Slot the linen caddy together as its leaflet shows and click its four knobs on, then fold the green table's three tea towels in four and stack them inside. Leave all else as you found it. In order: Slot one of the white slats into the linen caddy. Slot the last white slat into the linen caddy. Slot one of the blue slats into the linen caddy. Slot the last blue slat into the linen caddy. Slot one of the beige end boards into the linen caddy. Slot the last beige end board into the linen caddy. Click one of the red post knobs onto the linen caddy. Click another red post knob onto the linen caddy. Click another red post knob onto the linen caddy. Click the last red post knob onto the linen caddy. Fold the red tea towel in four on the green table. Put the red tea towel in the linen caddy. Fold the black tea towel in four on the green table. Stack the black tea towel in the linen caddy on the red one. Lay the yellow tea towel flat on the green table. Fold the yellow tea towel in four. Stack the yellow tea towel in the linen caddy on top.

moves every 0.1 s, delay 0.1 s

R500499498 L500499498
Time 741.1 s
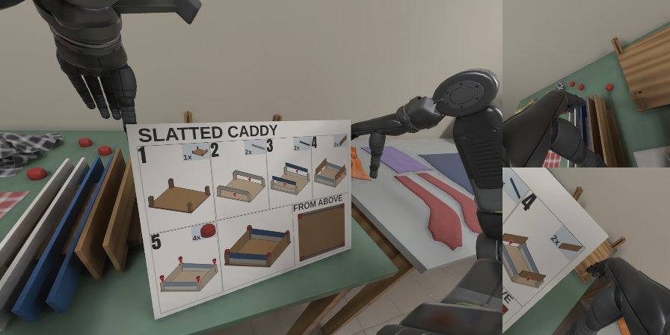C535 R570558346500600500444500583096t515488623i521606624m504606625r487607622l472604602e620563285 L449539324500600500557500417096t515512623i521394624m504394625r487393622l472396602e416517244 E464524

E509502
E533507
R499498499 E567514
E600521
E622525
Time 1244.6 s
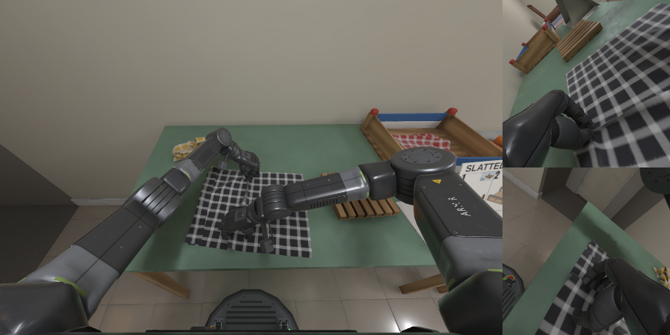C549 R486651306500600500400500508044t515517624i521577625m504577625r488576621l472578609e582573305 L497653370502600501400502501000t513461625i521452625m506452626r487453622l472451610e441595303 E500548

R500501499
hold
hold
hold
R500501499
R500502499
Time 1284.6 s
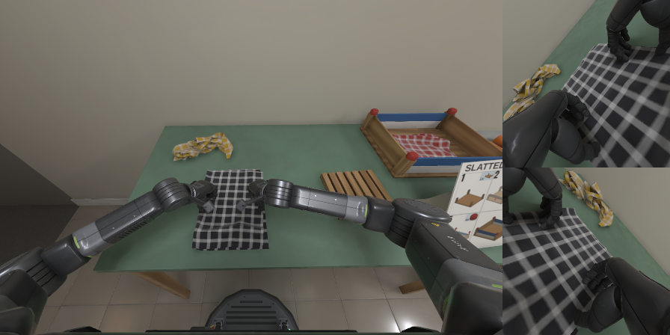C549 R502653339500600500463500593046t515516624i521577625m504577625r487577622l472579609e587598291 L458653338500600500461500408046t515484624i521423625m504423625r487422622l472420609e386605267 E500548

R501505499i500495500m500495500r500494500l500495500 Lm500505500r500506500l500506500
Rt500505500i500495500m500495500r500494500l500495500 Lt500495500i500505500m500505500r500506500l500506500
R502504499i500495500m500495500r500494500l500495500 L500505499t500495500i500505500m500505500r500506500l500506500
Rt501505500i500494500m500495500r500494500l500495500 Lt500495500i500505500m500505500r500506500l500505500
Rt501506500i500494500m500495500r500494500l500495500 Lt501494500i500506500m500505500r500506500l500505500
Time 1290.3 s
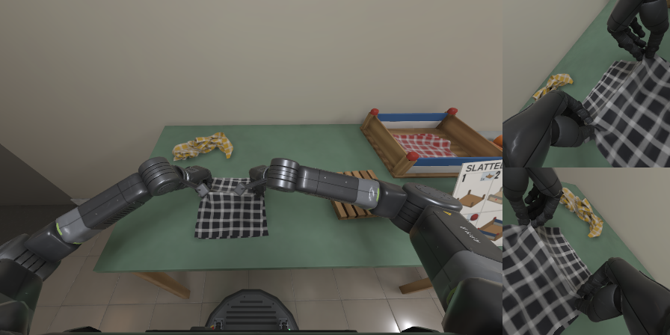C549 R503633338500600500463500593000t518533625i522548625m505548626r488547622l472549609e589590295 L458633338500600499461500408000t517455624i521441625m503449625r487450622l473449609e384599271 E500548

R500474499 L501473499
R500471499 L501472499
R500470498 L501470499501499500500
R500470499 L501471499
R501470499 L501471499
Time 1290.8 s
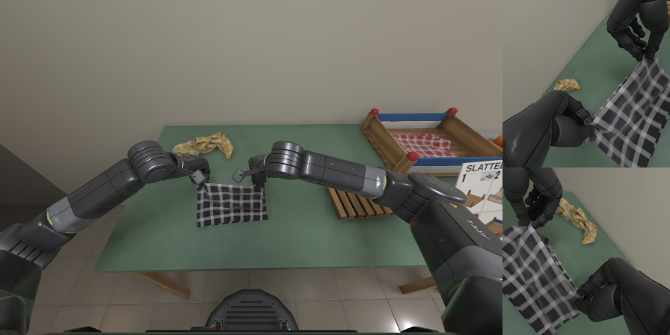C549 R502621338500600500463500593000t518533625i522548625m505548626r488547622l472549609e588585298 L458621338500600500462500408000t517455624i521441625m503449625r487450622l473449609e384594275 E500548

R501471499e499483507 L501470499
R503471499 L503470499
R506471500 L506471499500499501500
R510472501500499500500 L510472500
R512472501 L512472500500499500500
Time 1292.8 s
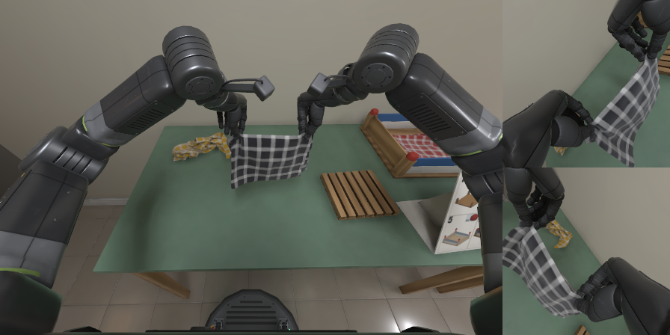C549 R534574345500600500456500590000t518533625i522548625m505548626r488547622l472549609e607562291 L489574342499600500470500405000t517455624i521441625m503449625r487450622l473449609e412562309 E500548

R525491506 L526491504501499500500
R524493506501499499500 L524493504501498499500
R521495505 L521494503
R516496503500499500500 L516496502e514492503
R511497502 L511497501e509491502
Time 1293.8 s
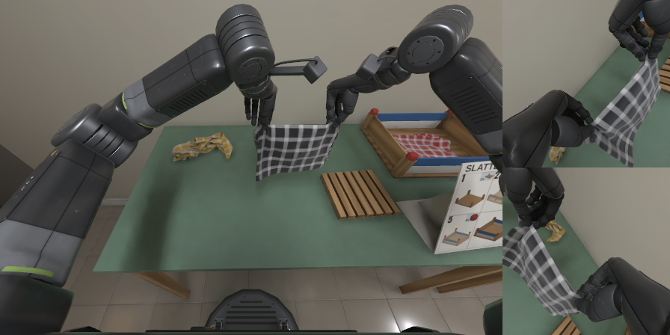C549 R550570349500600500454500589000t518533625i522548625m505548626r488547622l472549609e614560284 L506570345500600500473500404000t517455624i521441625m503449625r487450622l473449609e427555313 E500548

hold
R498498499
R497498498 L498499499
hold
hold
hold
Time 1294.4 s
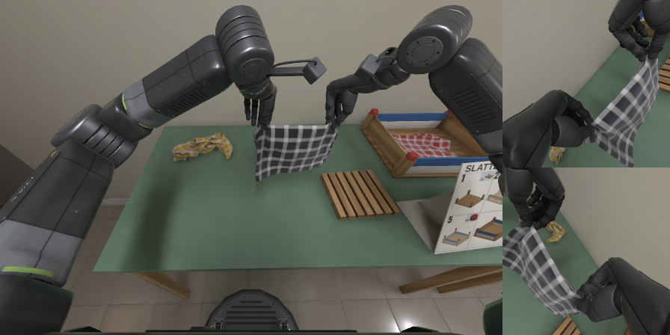C549 R550570349500600500454500589000t518533625i522548625m505548626r488547622l472549609e614560284 L506570345500600500473500404000t517455624i521441625m503449625r487450622l473449609e427555313 E500548

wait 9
B501498500
B502494499
B504489499
B506484499
B507479498
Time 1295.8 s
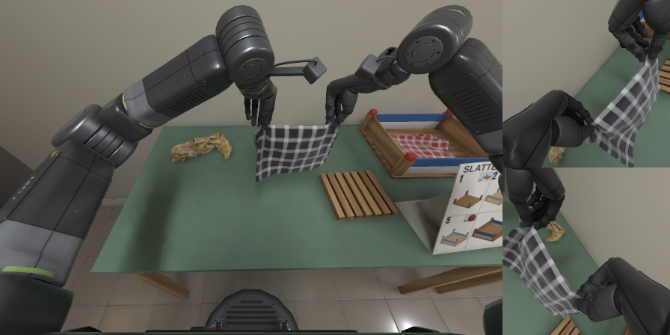C549 R550570349500600500454500589000t518533625i522548625m505548626r488547622l472549609e615560285 L506570345500600500473500404000t517455624i521441625m503449625r487450622l473449609e428555313 E500548

B509474497
R501499499 B511469497
B512465497
B514460496
B515456496
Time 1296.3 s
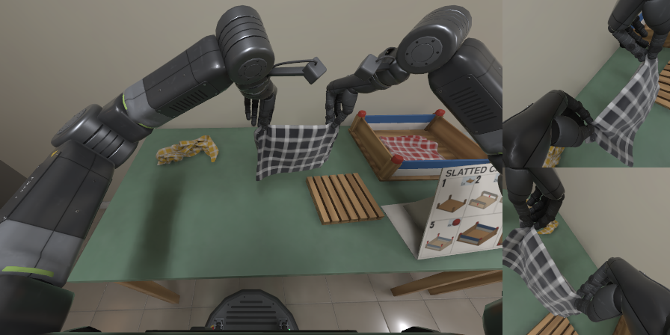C549 R550570350500600500454500589000t518533625i522548625m505548626r488547622l472549609e616560285 L506570345500600500473500404000t517455624i521441625m503449625r487450622l473449609e430555314 E500548

B516453495
B518449495
B519446495
B519444495
B520442494
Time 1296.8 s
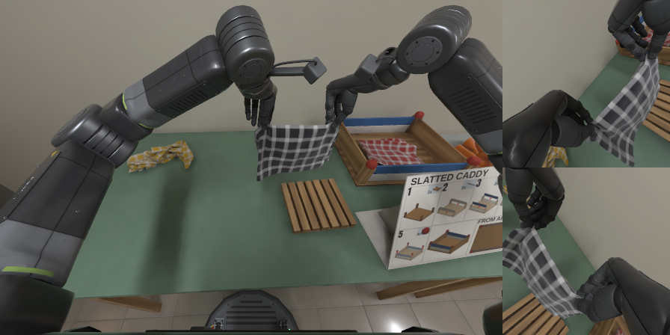C549 R550570350500600500454500589000t518533625i522548625m505548626r488547622l472549609e617560286 L506570345500600500473500404000t517455624i521441625m503449625r487450622l473449609e431555315 E500548

B521441494
B521439494
B522438494
B522437494
B522437494
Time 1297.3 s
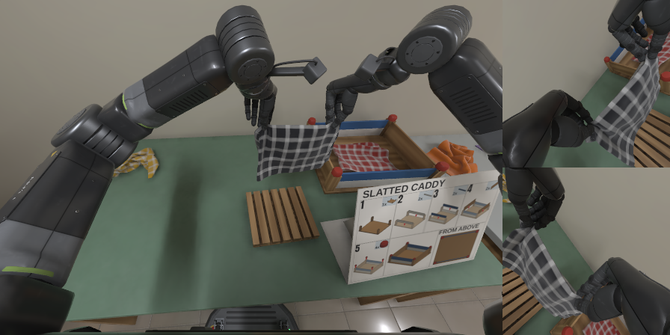C549 R550570349500600500454500589000t518533625i522548625m505548626r488547622l472549609e618560285 L506570345500600500473500404000t517455624i521441625m503449625r487450622l473449609e431555315 E500548

B522436494
B521438494
B521438494
B521441494
B520444495
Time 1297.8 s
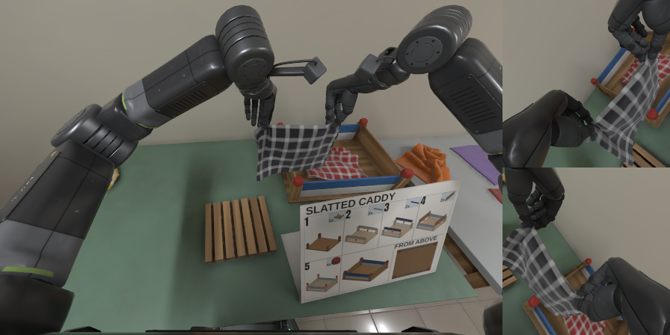C549 R550570349500600500454500589000t518533625i522548625m505548626r488547622l472549609e614560284 L506570345500600500473500404000t517455624i521441625m503449625r487450622l473449609e427555313 E500548

B519446495
B518448495
B517451495
B516454496
B515458496
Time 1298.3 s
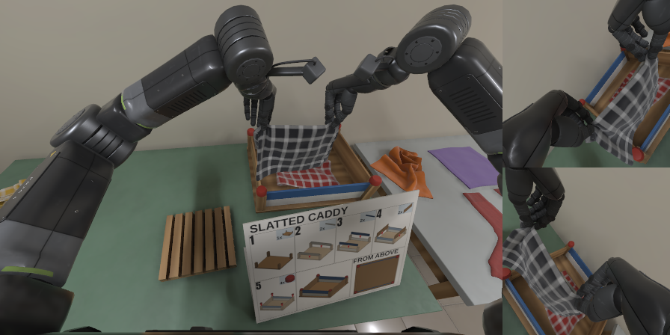C549 R549570349500600500454500589000t518533625i522548625m505548626r488547622l472549609e613560284 L505570345500600500473500404000t517455624i521441625m503449625r487450622l473449609e427555313 E500548

B513462496
B511467497
B510471497
B508477498
B507482498
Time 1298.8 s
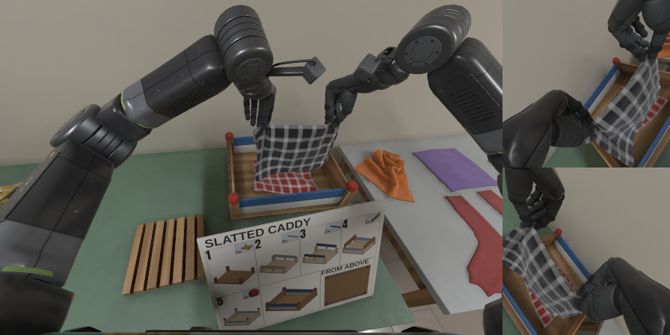C549 R549570349500600500454500589000t518533625i522548625m505548626r488547622l472549609e613560284 L505570345499600500473500404000t517455624i521441625m503449625r487450622l473449609e426555313 E500548

B505487499
B503491499
hold
hold
hold
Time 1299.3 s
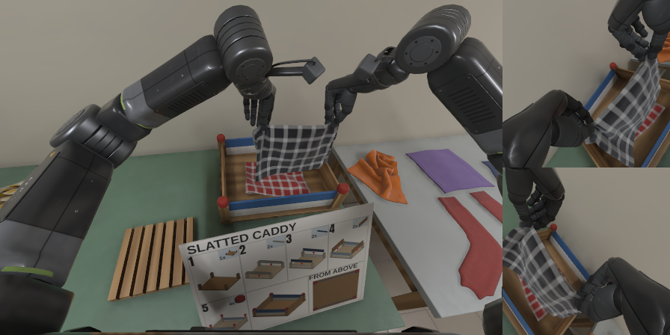C549 R549570349500600500454500589000t518533625i522548625m505548626r488547622l472549609e613560284 L505570345500600500473500404000t517455624i521441625m503449625r487450622l473449609e426555313 E500548

hold
hold
hold
hold
E489500
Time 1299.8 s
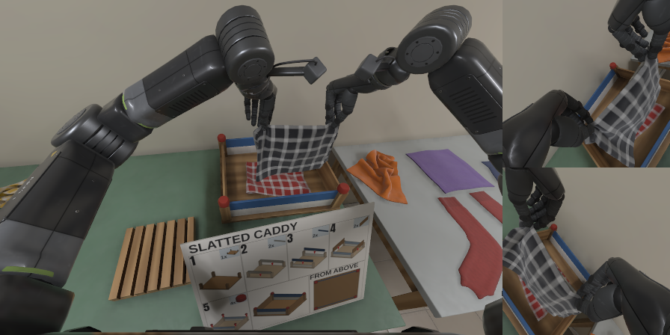C549 R550570349500600500454500589000t518533625i522548625m505548626r488547622l472549609e614560284 L506570345500600500473500404000t517455624i521441625m503449625r487450622l473449609e428555313 E500548

E471500
E458500
E462500
hold
hold
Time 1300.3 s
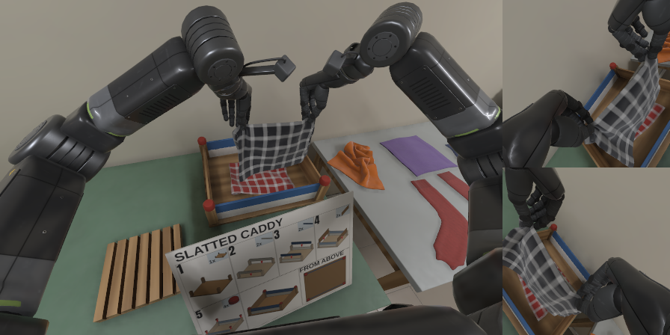C549 R533570356500600500442500582000t518533625i522548625m505548626r488547622l472549609e605560300 L489570345500600500486500401000t517455624i521441625m503449625r487450622l473449609e416555303 E492548

hold
hold
hold
hold
hold
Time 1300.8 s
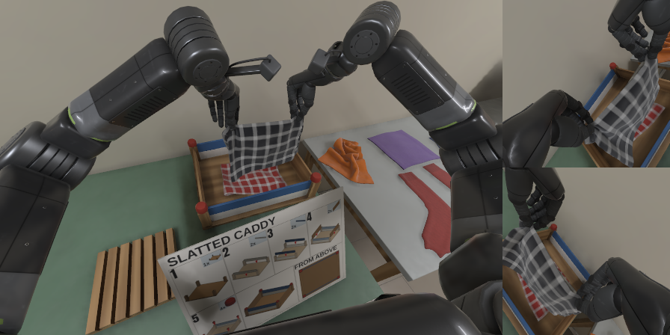C549 R528570357500600500439500579000t518533625i522548625m505548626r488547622l472549609e602560304 L485570345500600500490500401000t517455624i521441625m503449625r487450622l473449609e413555300 E490548

hold
hold
hold
Re500501500 Le494487498
Le489471495
Le488465493
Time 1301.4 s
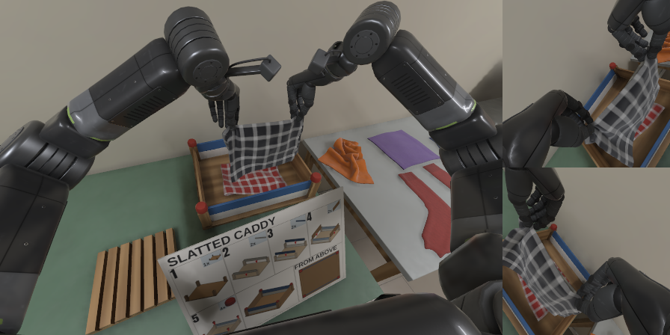C549 R528570357500600500439500579000t518533625i522548625m505548626r488547622l472549609e602560304 L485570345500600500489500401000t517455624i521441625m503449625r487450622l473449609e413553300 E490548

Le490465492
Le493463491
Le494462489
Le497463488
Le500464488
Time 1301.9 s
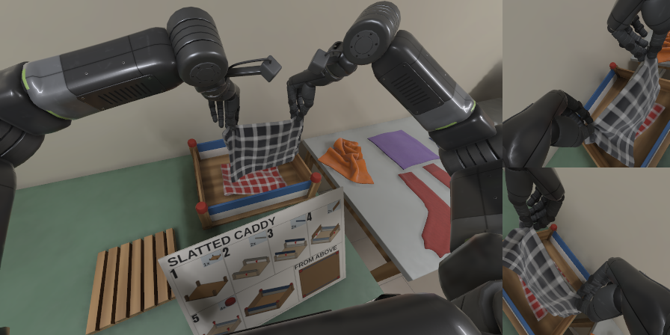C549 R528570357500600500439500579000t518533625i522548625m505548626r488547622l472549609e602560304 L485570345499600500490500401000t517455624i521441625m503449625r487450622l473449609e408534295 E490548

Le502476492
hold
hold
hold
hold
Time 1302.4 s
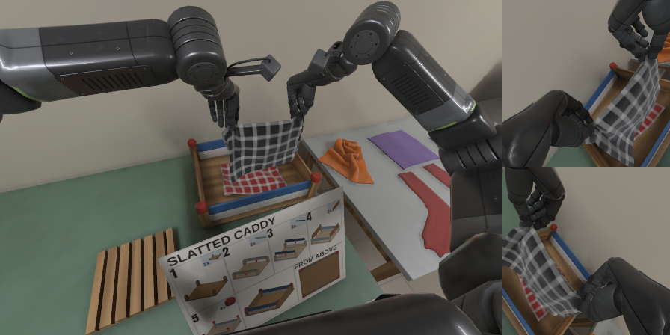C549 R528570357500600500439500579000t518533625i522548625m505548626r488547622l472549609e602560304 L485570345500600500490500401000t517455624i521441625m503449625r487450622l473449609e408524292 E490548

Re503491498
R499498498e509482494
R499498498e510477493
Re509478492
Re508477492
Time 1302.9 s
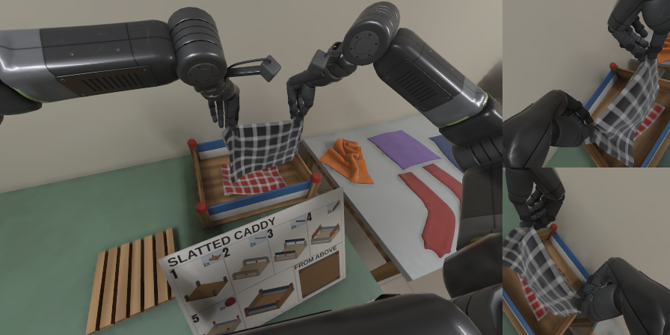C549 R528570357500600500439500579000t518533625i522548625m505548626r488547622l472549609e605554302 L485571345500600500490500401000t517455624i521441625m503449625r487450622l473449609e408524292 E490548

Re507478492
Re506478492
Re504479493
Re503480493
Re502480493
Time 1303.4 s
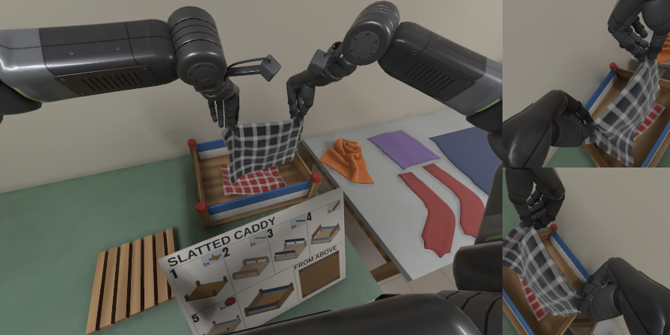C549 R528570357500600500439500579000t518533625i522548625m505548626r488547622l472549609e607542298 L485570345500600500490500401000t517455624i521441625m503449625r487450622l473449609e408524292 E490548

Re500477493
Re500476492
Re499482494
hold
hold
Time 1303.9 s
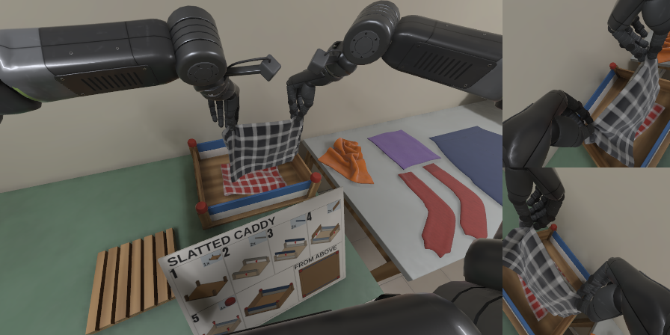C549 R528570357500600500439500579000t518533625i522548625m505548626r488547622l472549609e608531295 L485570345500600500490500401000t517455624i521441625m503449625r487450622l473449609e408524292 E490548

hold
hold
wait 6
R499501499 L498502498
R498505499 L497505498
R497509499 L497508498
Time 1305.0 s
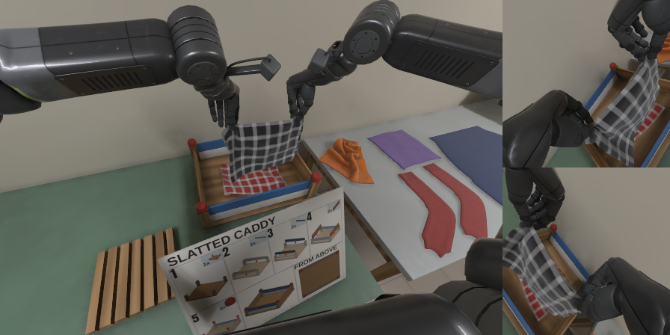C549 R528570357500600500439500579000t518533625i522548625m505548626r488547622l472549609e608530294 L485570345500600500490500401000t517455624i521441625m503449625r487450622l473449609e408524292 E490548

R496511499 L496511498
R496513499 L496513498
R496514498500499500500 L496514498
R496515498 L496515497
R496515498 L495516497
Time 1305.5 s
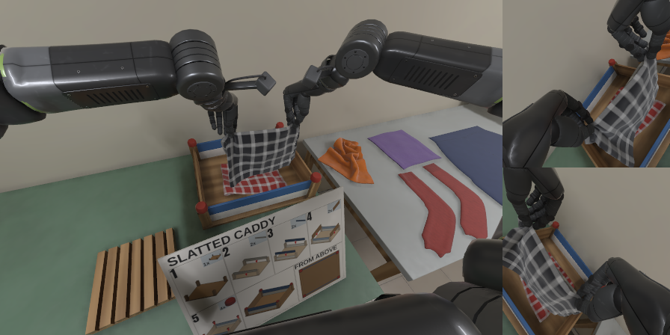C549 R526577357500600500439500579000t518533625i522548625m505548626r488547622l472549609e608533296 L484577345500600500490500401000t517455624i521441625m503449625r487450622l473449609e406528292 E490548

R495516498 L495516498e497507501
R496516498 L496516498e496505500
R496515498 L496515497
R497515497501499500500 L496515497
R497515495e499501501 L497515496
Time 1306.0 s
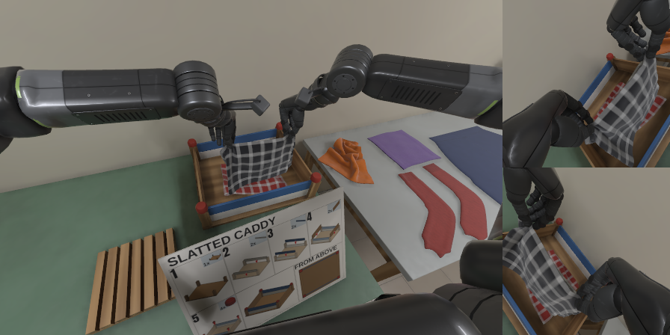C549 R525586357500600500438500579000t518533625i522548625m505548626r488547622l472549609e607536297 L482586344500600500489500401000t517455624i521441625m503449625r487450622l473449609e404531293 E490548

R498514493e500501500 L497515493
R498513491 L498514490
R499513490 L499513490
R499513489 L500513489
R499512490 L499513490
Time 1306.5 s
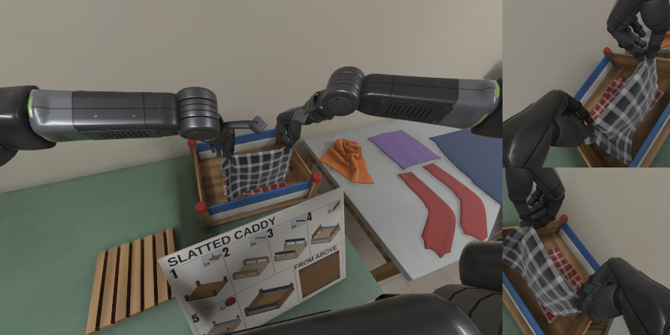C549 R524593354500600500438500578000t518533625i522548625m505548626r488547622l472549609e608538297 L481593341500600500490500401000t517455624i521441625m503449625r487450622l473449609e403536293 E490548

R499514490 L499514490
R499515492 L499514492
R499515494 L498515494
R498515496 L498515497
R498515497 L498516498e499506501
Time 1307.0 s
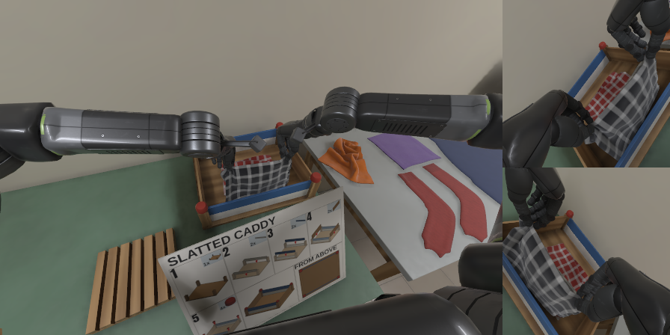C549 R524601350500600500438500578000t518533625i522548625m505548626r488547622l472549609e609541297 L481601337500600500490500401000t517455624i521441625m503449625r487450622l473449609e402540294 E490548

R498515499 L498515499
R499512505499500499500 L498511504499500500500
R499508511 L499508510498499500500
R498505514499500499500 L499505515
R498503515499500499500 L499503516499500500500
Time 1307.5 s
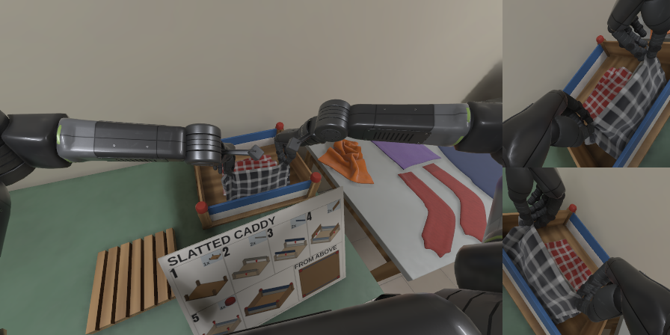C549 R523609352501600499438501578000t518533625i522548625m505548626r488547622l472549609e607544299 L481609339500600498490498400000t517455624i521441625m503449625r487450622l473449609e403543295 E490548

R498503515499500499500e489496509 L498503515499500500500
R498504514499501499500e489497509 L497504514499500500500
R497505514499500499500 L497506514498500500500
R497506514499500499500 L497506514
R497507514499500499500 L497507513499500500500
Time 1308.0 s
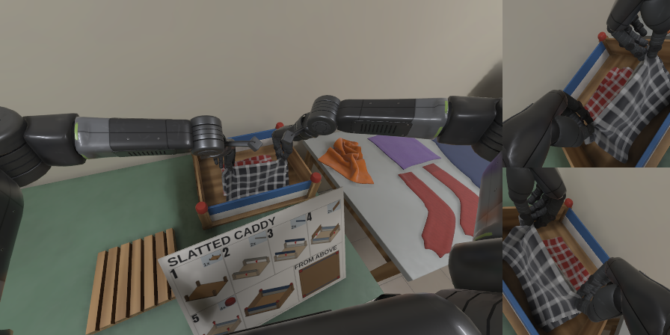C549 R523612360502600497438504578000t518533625i522548625m505548626r488547622l472549609e602544303 L480612348499600495490495401000t517455624i521441625m503449625r487450622l473449609e405546296 E490548

R497507514499500499500 L496507513499500500500
R496507513499500499500 L496508513498500500500
R496508512499500499500 L496508512
R496508512499500498500 L497509512499500500500
R496509512 L497509512499500500500e507503503
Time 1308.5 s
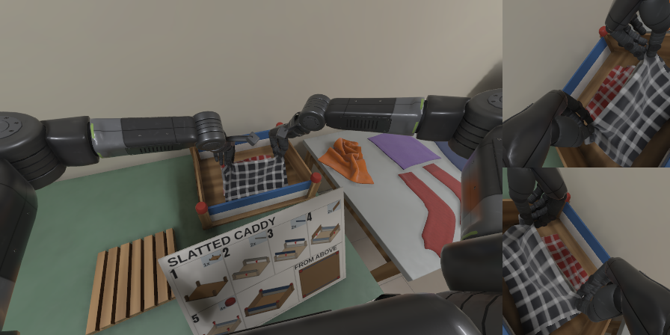C549 R521617368504600494438507578000t518533625i522548625m505548626r488547622l472549609e597546308 L479617355499600492490492401000t517455624i521441625m503449625r487450622l473449609e408549297 E490548

R496509511 L496509511499500500500
R497508508500500499500 L496507509499500500500
R498505506499500499500e490500506 L497506506
R498504504 L498504504
L498501501500500500500
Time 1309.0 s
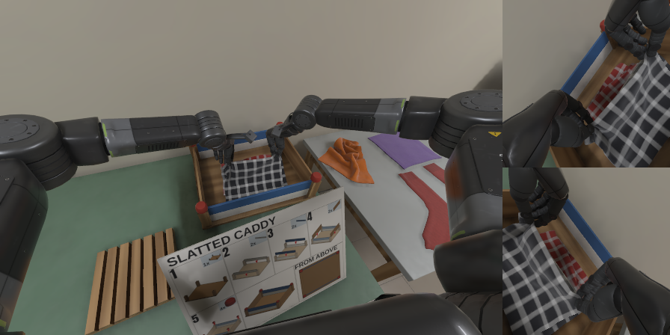C549 R520621373506600492438510578000t518533625i522548625m505548626r488547622l472549609e591548311 L478621360499599490490490401000t517455624i521441625m503449625r487450622l473449609e410551298 E490548

L499500499
hold
hold
hold
hold
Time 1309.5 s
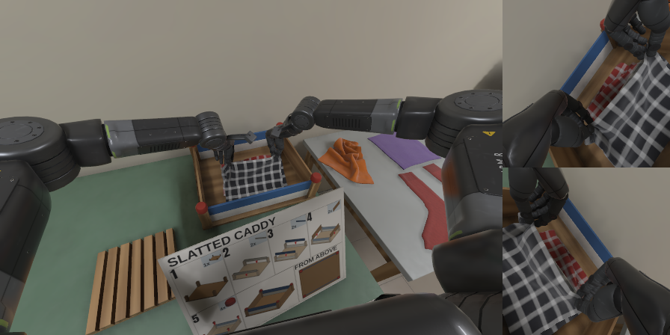C549 R520622374506599492438510578000t518533625i522548625m505548626r488547622l472549609e591548312 L477622361499599490490490401000t517455624i521441625m503449625r487450622l473449609e411552299 E490548

R498500501 L498501501
R498502503 L498503503499500500500
R497505506499500499500 L497505505
R497507508 L497506507499500500500
R497508509499500499500 L496508510499500500500
R497508510499500499500 L497508511499500500500
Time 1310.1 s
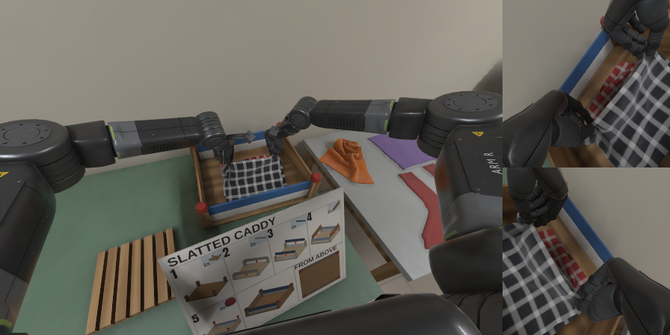C549 R519625377507599491438511578000t518533625i522548625m505548626r488547622l472549609e588550313 L477625364499599488490488401000t517455624i521441625m503449625r487450622l473449609e412554299 E490548

R496508511499500499500 L496509511499500500500
R496509511499500499500 L496509510499500500500
R496508511499500498500 L496508510498500500500
R496509510 L496508511
R496508511500500499500 L496508512499500500500
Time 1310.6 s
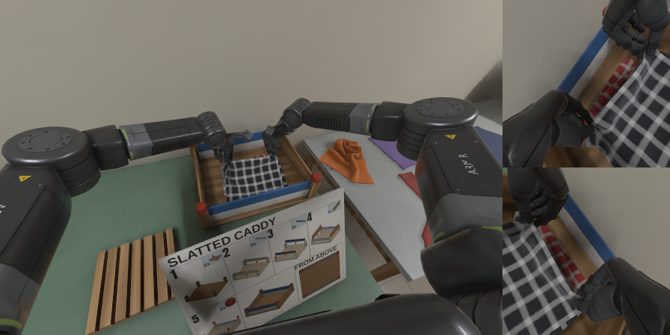C549 R518630383509599488438515577000t518533625i522548625m505548626r488547622l472549609e581554316 L475630370499599485490485402000t517455624i521441625m503449625r487450622l473449609e417558300 E490548

R496508511499500499500 L495509511499500500500
R495507511 L495509510499500500500
R495508511499500499500 L495508511499500500500
R496508511 L495508511
R496508511500500499500 L496508511
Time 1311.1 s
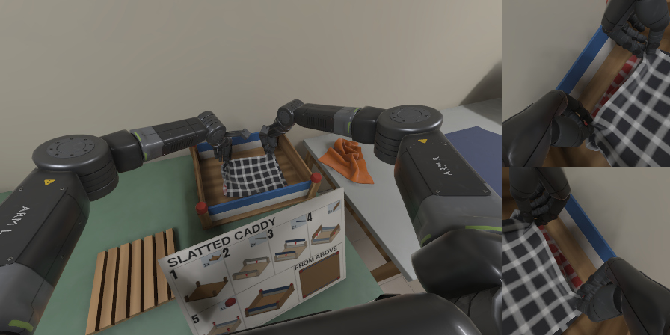C549 R516635389511598486439518577000t518533625i522548625m505548626r488547622l472549609e572559319 L473635377499598482490482402000t517455624i521441625m503449625r487450622l473449609e422563301 E490548

R496507510 L496507510500500501500
R496506509 L496506509499500501500
R497504507 L497504507
R498503504 L498503504
L498501501
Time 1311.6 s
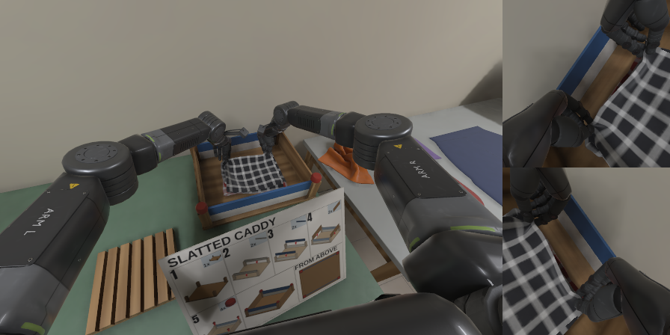C549 R514639395511598486439518577000t518533625i522548625m505548626r488547622l472549609e564565320 L472639382498598481490481402000t517455624i521441625m503449625r487450622l473449609e429567302 E490548

R499499499500500499500
hold
hold
R500498499
hold
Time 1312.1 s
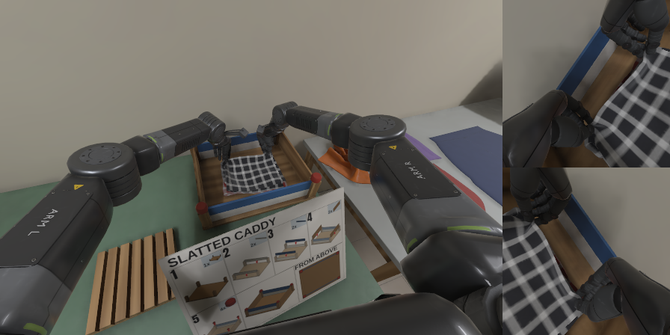C549 R514640396512598485439519577000t518533625i522548625m505548626r488547622l472549609e562565320 L472640383498598481490481402000t517455624i521441625m503449625r487450622l473449609e430568302 E490548

R500497499
hold
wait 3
R500499499t499518494i498490496m500494497 L499499499t500487495m501504498
R500498500500500501500t498513496i498497499m499500498r499505500l499505500 Lt499494497i500504498m501499499r500495500l499495501
R499498500501500501500t497502498i499510502m499510499r500510500l499514501 L499500499501500500500t499508500i500497500m501491500r501492500l499489501
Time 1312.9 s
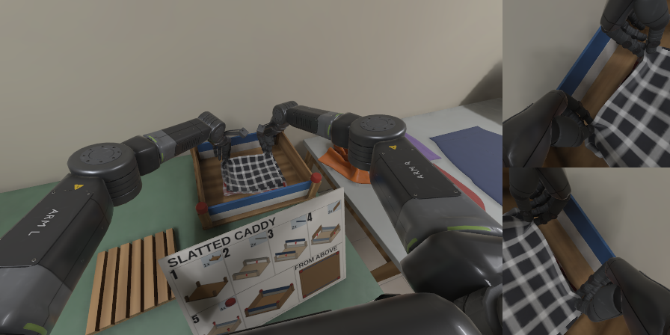C549 R514639396512598485439519577000t518533625i523548625m505548626r488547622l472549609e562565320 L471640383498598481490481402000t517455624i521441625m503449625r487450622l473449609e430568302 E490548

Rt497494499i498518500m499517499r499522502l500519500 Lt498518501i500492500m500488500r500481501l499486500
Rt498492500i499518500m500514500r500516501l501516500 Lt498520501i500492500m500486500r500486500l500487500
R499498499m500511500r500510499l501508499 L500499499501500499500t499514501r500492499l500491499
Ri500506499l501503499 Lt500505500i500498500r500498499l501495499
Rm500502500 Lr500499500
